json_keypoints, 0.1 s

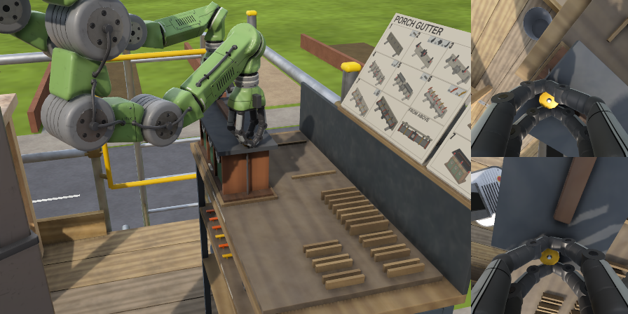R 487 -199 193, 0 0 -100, 98 -21 0, 0, tips 19 -5 146, 18 3 145, -18 6 147, -18 -2 143. L 695 135 193, 0 1 -100, 10 -99 -1, 0, tips 18 0 143, 18 -8 147, -18 -2 145, -18 6 146. Base. Camera -339 -980 685, 64 64 -43, 70 -72 -2
{"right": {"points": [487.5, -199.6, 312.9, 477.2, -197.3, 193.0, 496.7, -201.5, 192.9], "thumb": [19.1, -5.0, 146.1], "index": [18.4, 3.2, 144.6], "middle": [-18.4, 6.0, 146.7], "ring": [-18.4, -1.7, 143.5]}, "left": {"points": [695.6, 134.0, 312.9, 696.4, 124.9, 192.9, 694.4, 144.8, 193.0], "thumb": [18.4, -0.5, 142.9], "index": [18.4, -8.0, 146.5], "middle": [-18.4, -2.2, 144.5], "ring": [-18.4, 6.1, 146.2]}, "base": [0.0, 0.0, 0.000]}

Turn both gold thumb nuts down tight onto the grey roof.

{"right": {"points": [487.0, -200.2, 313.0, 479.2, -192.9, 193.1, 493.9, -206.4, 193.0], "thumb": [18.1, 16.0, 132.0], "index": [18.4, -24.8, 124.6], "middle": [-18.4, -26.0, 123.7], "ring": [-18.4, 24.3, 125.5]}, "left": {"points": [695.6, 133.8, 313.1, 691.6, 125.6, 193.0, 699.9, 143.8, 193.2], "thumb": [18.4, -14.5, 132.9], "index": [18.4, 24.0, 124.5], "middle": [-18.4, 24.8, 124.5], "ring": [-18.4, -24.9, 124.2]}, "base": [-0.1, 0.1, 0.000]}
